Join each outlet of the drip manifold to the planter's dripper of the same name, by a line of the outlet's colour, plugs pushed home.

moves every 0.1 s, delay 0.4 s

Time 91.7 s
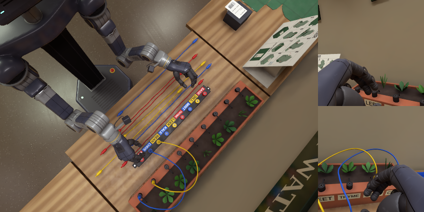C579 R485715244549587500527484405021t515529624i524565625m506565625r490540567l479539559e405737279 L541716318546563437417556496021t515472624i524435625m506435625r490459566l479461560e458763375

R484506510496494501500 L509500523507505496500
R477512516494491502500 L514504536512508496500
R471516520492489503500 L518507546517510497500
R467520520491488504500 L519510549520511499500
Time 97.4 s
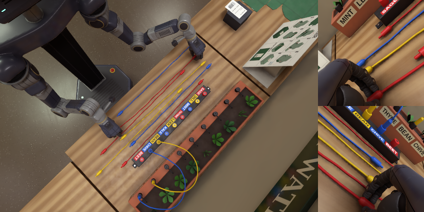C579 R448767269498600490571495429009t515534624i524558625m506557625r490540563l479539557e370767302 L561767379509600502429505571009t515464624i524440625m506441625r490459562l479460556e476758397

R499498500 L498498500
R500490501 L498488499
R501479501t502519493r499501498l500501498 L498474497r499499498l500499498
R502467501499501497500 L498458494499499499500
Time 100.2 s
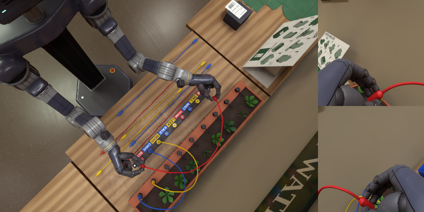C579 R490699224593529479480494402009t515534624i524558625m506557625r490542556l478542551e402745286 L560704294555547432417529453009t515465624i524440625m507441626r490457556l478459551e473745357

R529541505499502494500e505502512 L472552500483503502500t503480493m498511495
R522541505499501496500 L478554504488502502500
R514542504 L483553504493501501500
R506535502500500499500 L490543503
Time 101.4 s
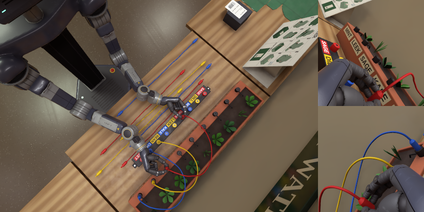C579 R512734222595510471471496404009t515534624i524558625m506557625r490542556l478542551e403750295 L536748287552510415415502448009t515465625i524440625m505442626r490457556l478459551e446767378

hold
R499498501
hold
Lt501480493i498510496m500510495
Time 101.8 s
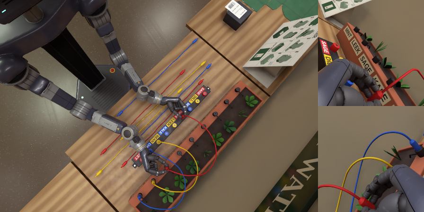C579 R512734222595510471471496404009t515534624i524558625m506557625r490542556l478542551e403750295 L536748287552510415415502448009t515465625i524440625m505442626r490457556l478459551e446767378

hold
hold
hold
R499501501 L500502502501500498500
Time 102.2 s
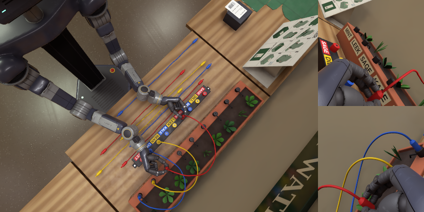C579 R512734222595510471471496404009t515534624i524558625m506557625r490542556l478542551e403750295 L536748287552510415415502448009t515465625i524440625m505442626r490457556l478459551e446767378

R500504501 L500504502502500496500
R500504501 L500504502502500497500
R499503501 L499503501
R498503501 L499503501
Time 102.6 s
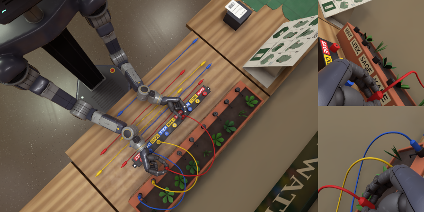C579 R512734222595510471471496404009t515534624i524558625m506557625r490542556l478542551e403750295 L536748287552510415415503448009t515465625i523441625m506442625r490457556l478459551e446767378

R499503501 L499503500
R499503501 L499503500
R499502501 L499502500
R499502500 L499502501
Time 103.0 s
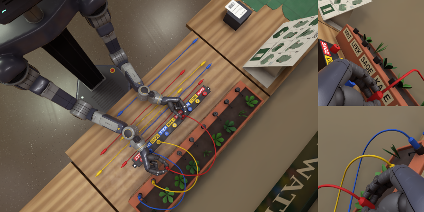C579 R512736222595510471471496404009t515534624i524558625m506557625r490542556l478542551e403750296 L537750287552511415415506448009t515465625i523441625m506442625r490457556l478459551e446767379

hold
hold
hold
hold
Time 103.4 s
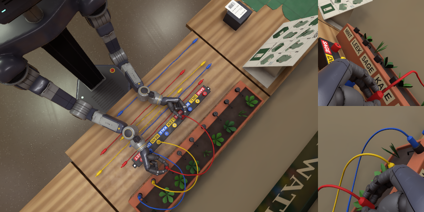C579 R512737222595510471471496404009t515534624i524558625m506557625r490542556l478542551e403750296 L537751287552510415415506448009t515465625i523441625m506442625r490457556l478459551e446767379

hold
R499503501t502522492i498489496m499490495r500501500 L500503500t501477491i498511496m500510495
R499506501499500501500m499489495 L499505500501500499500
R499509500498500501500 L499508501501500498500t500476490i498512495
R499512500498500501500 L500511501502500498500
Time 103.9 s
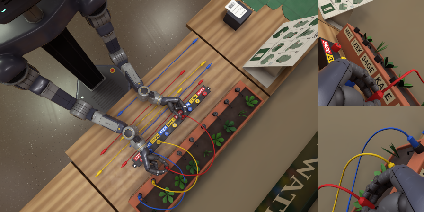C579 R512737222595510471471496404009t515534624i524558625m506557625r490542556l478542551e403750295 L537751287552510415415506448009t515465625i523441625m506442625r490457556l478459551e446767379

R500511500 L500509500
R500508500
hold
hold
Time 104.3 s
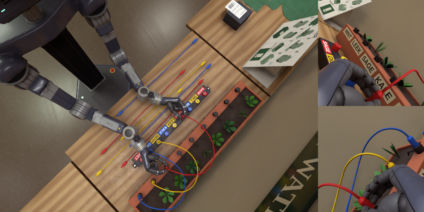C579 R512738222595509471471494404008t516534624i524559625m506557625r490543556l478542550e403750295 L536752287552509415415508448009t516465625i523440625m507442625r490457556l478459551e446767379

hold
hold
R500504500t499515495i498491497m500492496 L500504501t499484494i499509497m499508496
R499500500501500502500t499504499i500497499m500498499 L500500501t499495499i500503499m500503499
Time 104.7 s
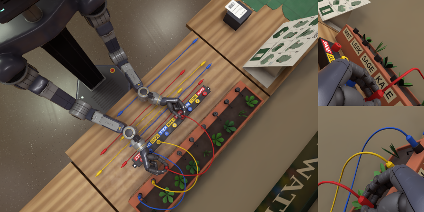C579 R512739222595509471471493404008t517535624i524559626m505557625r490543556l478542550e403750295 L536753287552509415415510448008t516464624i524440625m507441625r490457556l478459551e446767379

R499497500502500506500t500499500i500501500m500501500 L500497501504500504500t500501500i500499500m500499500
R500494500503500510500t500498500i500503500m500503500 L500494500509500507500t500502500i499497500m500498500
R501489500505500516500t500497500i500504500m500504500 L501490499514500510500t500502499i499496500m500496500
R502486500507499521500m500504500 L501487498518500513500t500503500i500496500m500496500
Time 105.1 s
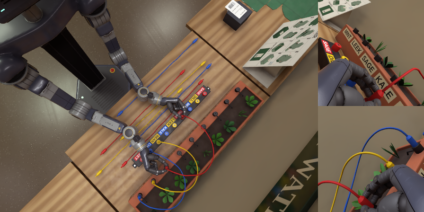C579 R512739222595510471471493404009t517534624i524559626m506557625r490543556l478542550e403751295 L536753287552510415415509448009t516465625i524440625m507441625r490457556l478459551e446767379

R503486500508499525500t500498500 L501487498521500516500t500503500i500498500
R504489500509498527500t499499500i500501500m500503500r500498503l500498503 L501489497523500517500t500503500i500501500m500498500r500500501l500500501e524481468
R504491500509498527500r500498506l500499503 L501491497523500517500i500501500r500502504l500501503
R502493500509498527500r500499504l501498506 L502494498523500517500t499501500m499500500r500501504l501503504
